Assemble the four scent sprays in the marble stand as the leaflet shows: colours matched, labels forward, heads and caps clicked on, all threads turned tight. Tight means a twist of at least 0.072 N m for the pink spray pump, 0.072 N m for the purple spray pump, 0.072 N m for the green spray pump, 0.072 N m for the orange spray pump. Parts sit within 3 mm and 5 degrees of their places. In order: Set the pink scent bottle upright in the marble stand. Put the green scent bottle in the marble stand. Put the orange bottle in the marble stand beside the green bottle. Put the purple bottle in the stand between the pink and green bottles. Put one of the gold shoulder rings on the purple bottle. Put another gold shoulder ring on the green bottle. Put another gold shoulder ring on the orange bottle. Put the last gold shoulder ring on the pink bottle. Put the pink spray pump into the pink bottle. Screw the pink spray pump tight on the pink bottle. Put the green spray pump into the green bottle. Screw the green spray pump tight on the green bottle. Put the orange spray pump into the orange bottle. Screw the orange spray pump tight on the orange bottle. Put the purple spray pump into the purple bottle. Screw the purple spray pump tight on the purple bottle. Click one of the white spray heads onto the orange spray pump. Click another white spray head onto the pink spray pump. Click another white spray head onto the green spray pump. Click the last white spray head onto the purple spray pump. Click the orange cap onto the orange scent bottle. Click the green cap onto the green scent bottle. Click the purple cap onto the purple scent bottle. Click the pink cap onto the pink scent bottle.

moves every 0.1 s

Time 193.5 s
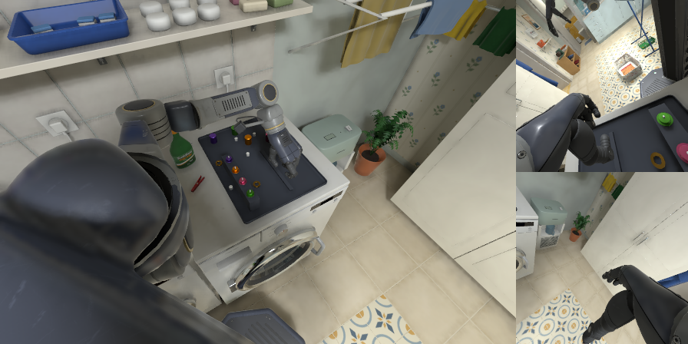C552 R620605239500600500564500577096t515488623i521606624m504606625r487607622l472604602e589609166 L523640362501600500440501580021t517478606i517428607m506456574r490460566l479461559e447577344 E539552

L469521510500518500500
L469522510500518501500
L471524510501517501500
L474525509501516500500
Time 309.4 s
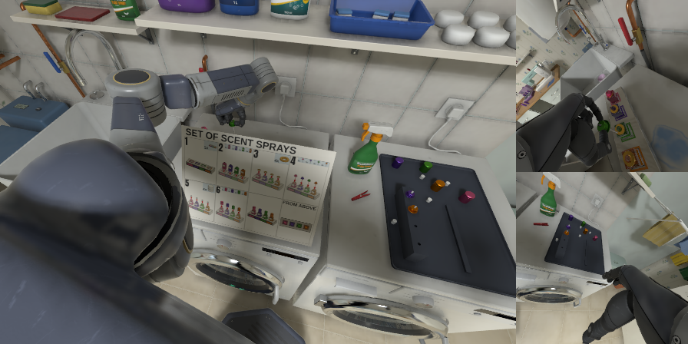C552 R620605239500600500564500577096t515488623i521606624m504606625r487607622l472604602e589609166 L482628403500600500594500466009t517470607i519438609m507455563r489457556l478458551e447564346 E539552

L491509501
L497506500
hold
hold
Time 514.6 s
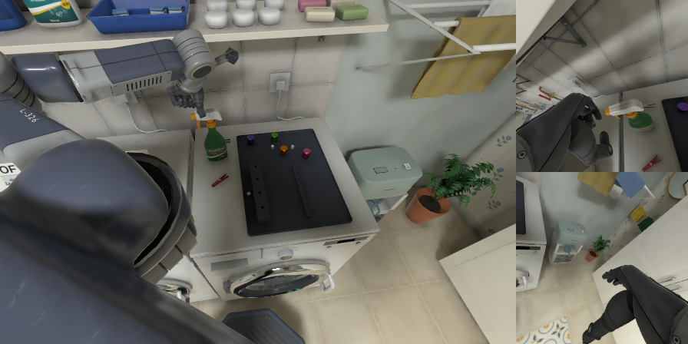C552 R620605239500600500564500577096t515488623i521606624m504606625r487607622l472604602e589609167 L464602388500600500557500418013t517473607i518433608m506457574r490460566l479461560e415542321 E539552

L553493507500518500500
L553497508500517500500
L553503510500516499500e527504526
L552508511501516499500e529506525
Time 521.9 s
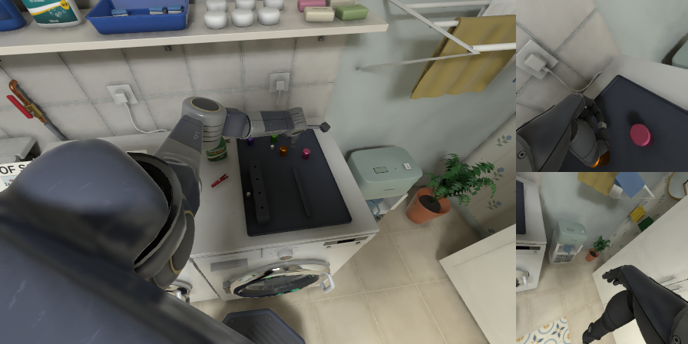C552 R620605238500600500564500577096t515488623i521606624m504606625r487607622l472604602e588609166 L540659413500600500488500401001t518466606i520443608m507457566r491460559l479461553e474578348 E539552

L491456486500505500500
L489453483500506500500i501510495m500499498r499499499l500499499e470473503
L487452481499507500500e468471500
L485453479499507500500e467471497
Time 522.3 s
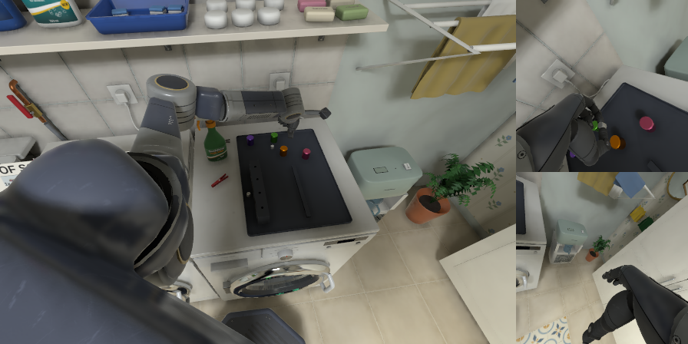C552 R620605238500600500564500577096t515488623i521606624m504606625r487607622l472604602e589609166 L536639407500600501480501402001t518466606i519443608m507456563r490459557l479460552e460566349 E539552

L485453478499508500500m500499499r500499499l500499499
L485454477499509500500
L484454477499510500500e471474490
L482455477499510500500r500499499e470473487
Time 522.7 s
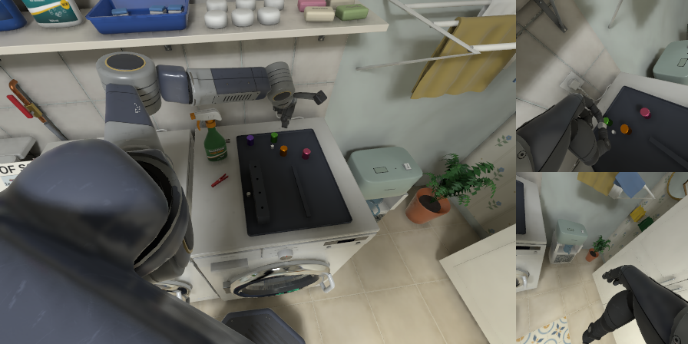C552 R620605238500600500564500577096t515488623i521606624m504606625r487607622l472604602e589609166 L529619397500600501467501405002t518466606i519443608m507455562r490458556l478459551e446555346 E539552

L481455477500510500500e471477485
L481455477500511500500e470478482
L480455478499512500500e473480481
L480455478499512500500e473491481
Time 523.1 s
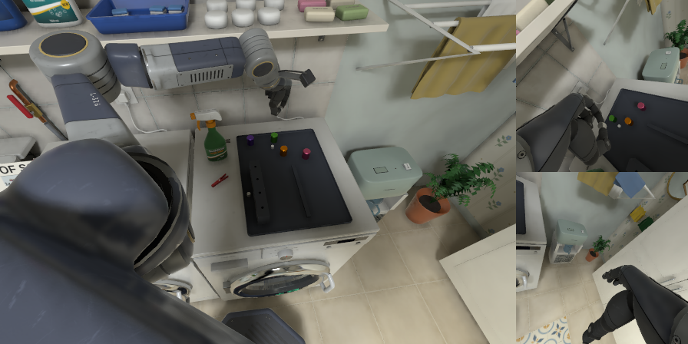C552 R620605239500600500564500577096t515488623i521606624m504606625r487607622l472604602e589609166 L521600388500600501453501412002t518466606i519443608m507455562r490458556l478459551e433545338 E539552

L480455477499512500500e475499482
L479456477499512500500
L478456478499512500500
L478456478500513500500
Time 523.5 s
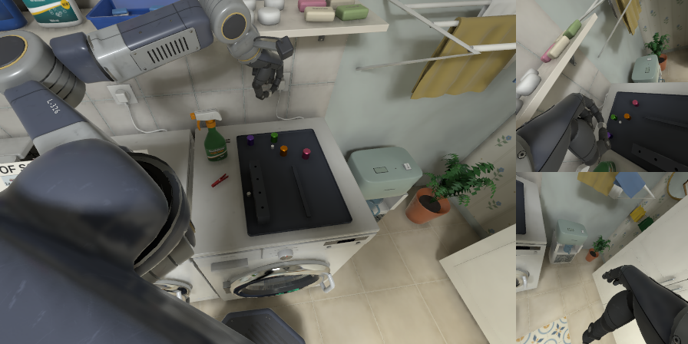C552 R620605239500600500564500577096t515488623i521606624m504606625r487607622l472604602e589609167 L511581378500600501438500421002t518466606i519443608m507455562r490458556l478459551e422543330 E539552

L480459479500512500500e487507489
L482464481499511500500e492509494
L485471485499509499500e494503494
L489477489499507499500
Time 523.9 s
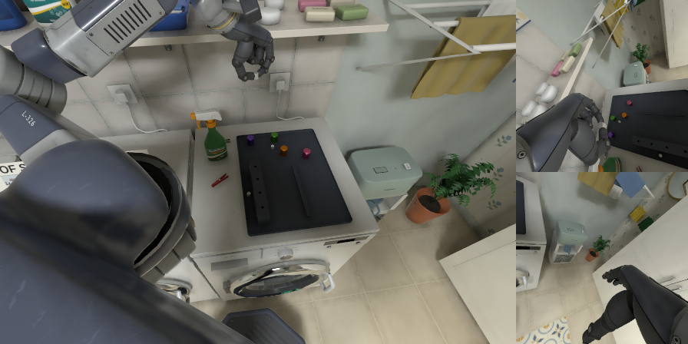C552 R620605239500600500564500577096t515488623i521606624m504606625r487607622l472604602e589609167 L504566370500600501426501432002t518466606i519443608m507455562r490458556l478459551e417545325 E539552

L493485493499504500500
L496493497
L499498499
hold
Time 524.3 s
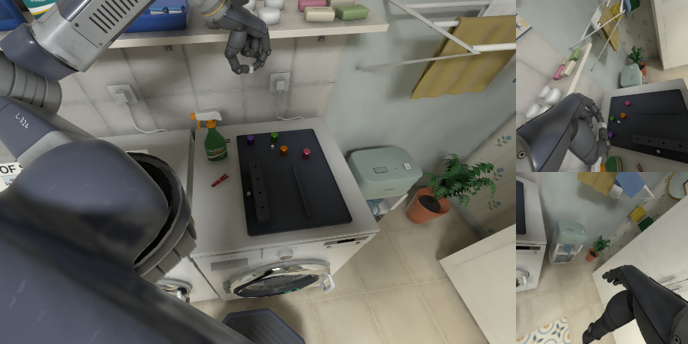C552 R620605239500600500564500577096t515488623i521606624m504606625r487607622l472604602e589609167 L502562369500600500424500435002t518466606i519443608m507455562r490458556l478459551e417544325 E539552

hold
hold
hold
Le502509505
Le506518511
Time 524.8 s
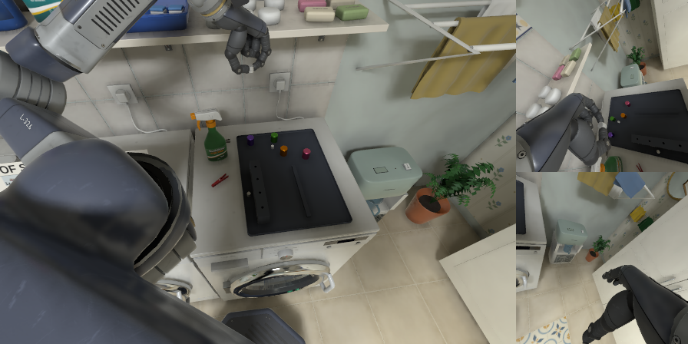C552 R620605239500600500564500577096t515488623i521606624m504606625r487607622l472604602e589609167 L502562369500600500424500435002t518466606i519443608m507455562r490458556l478459551e417546326 E539552

Le507517511
hold
hold
hold
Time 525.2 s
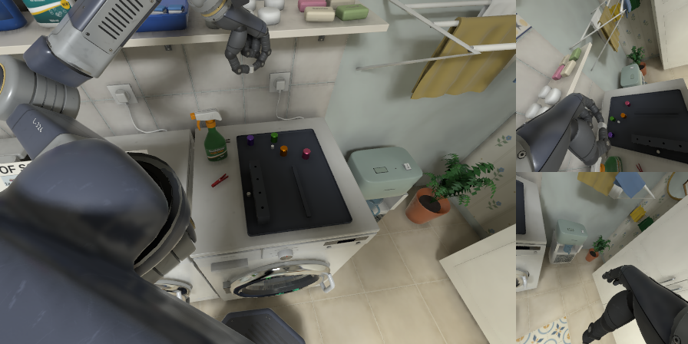C552 R620605239500600500564500577096t515488623i521606624m504606625r487607622l472604602e589609166 L502562369500600500424500435002t518466606i519443608m507455562r490458556l478459551e419550328 E539552

hold
B495505506
Lt502492497i501510494r500499500 B485516517
B475527529
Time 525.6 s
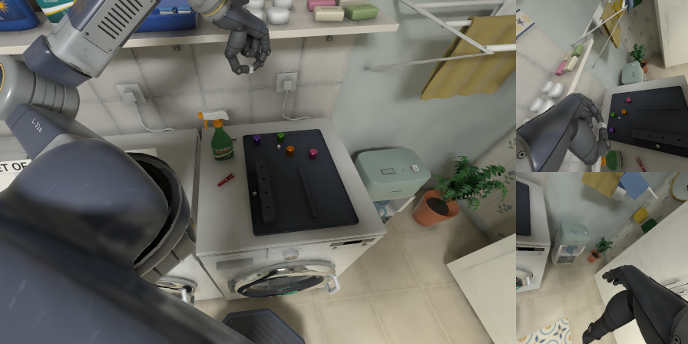C552 R619606239499600500564501577096t515488623i521606624m504606625r487607622l472604602e587609166 L501562368499600500424499435002t518466606i518443608m507455562r490457556l478459551e418550329 E539552

B467535538
B463539543
B464539542
B469533536
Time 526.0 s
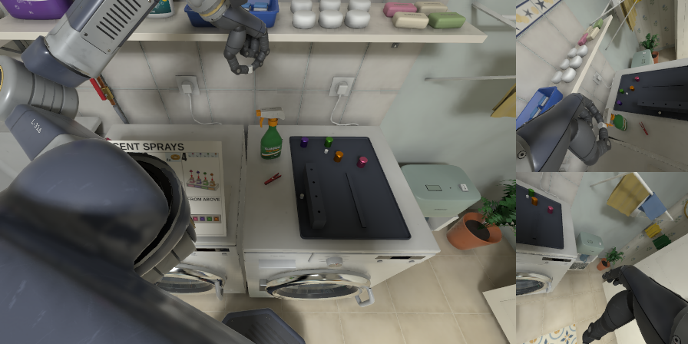C552 R621604238501600500564500577096t515488623i521606624m504606625r487607622l472604602e593609165 L502562368501600500424501435002t518466606i518443608m507455562r490457556l478459551e425550328 E539552

B478524526
B489512514
B495507508
B492514513
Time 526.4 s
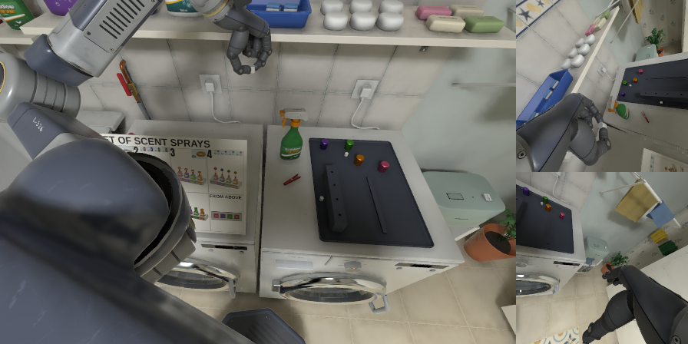C552 R621605238500600500564500577096t515488623i521606624m504606625r487607622l472604602e589609166 L502562369500600500424500435002t518466606i518443608m507455562r490457556l478459551e420550329 E539552

B484527524
L488501502500500499500 B477538535
B472545541
B471546541
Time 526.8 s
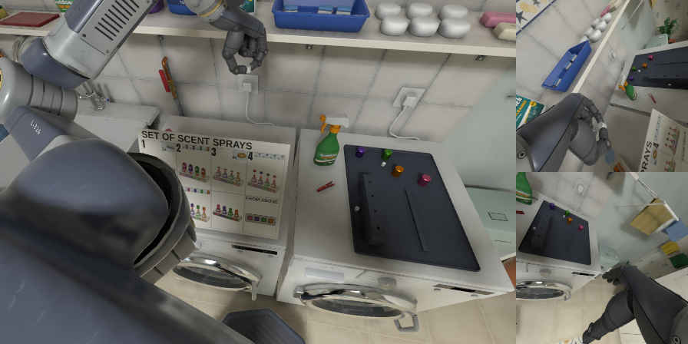C552 R619604238500600500564500577096t515488623i521606624m504606625r487607622l472604602e591609164 L501562369500600500424500435002t518466606i518443608m507455562r490457556l478459551e423551327 E539552

B474542537
L509498496 B481533530
B488520519
hold
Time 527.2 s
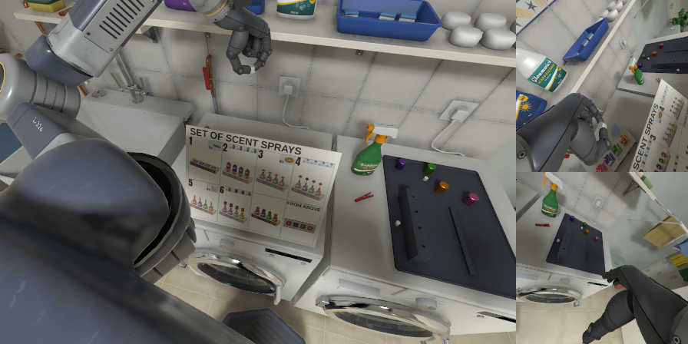C552 R622604238500600500564500577096t515488623i521606624m504606625r487607622l472604602e591609166 L503562368501600500424501435002t518466606i518443608m507455562r490457556l478459551e422550328 E539552

hold
hold
hold
hold
